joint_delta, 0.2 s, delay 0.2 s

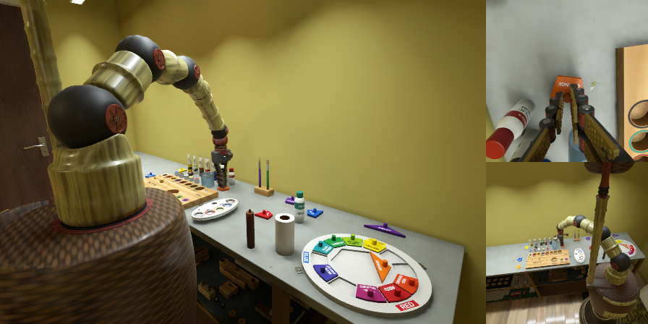R joints -42 54 27 50 0 49 -53, 591 508 31, 0 -1 -100, -100 -10 0, 9. Torso joints 337. Base. Camera 18 -541 446, 54 80 -25, 82 -56 -3

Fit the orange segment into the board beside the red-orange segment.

R502469502519500510505491 B500500500
